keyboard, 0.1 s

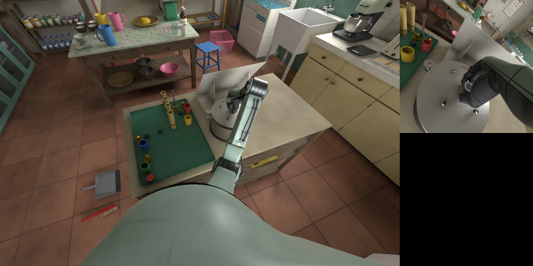R 179 594 598, 0 100 1, -13 -1 99, 27, tips 20 34 148, 31 79 150, 8 80 150, -14 51 67. Base. Head -9 54. Camera 1544, 0 81 59, 100 0 0

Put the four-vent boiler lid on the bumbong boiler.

> f2 x14
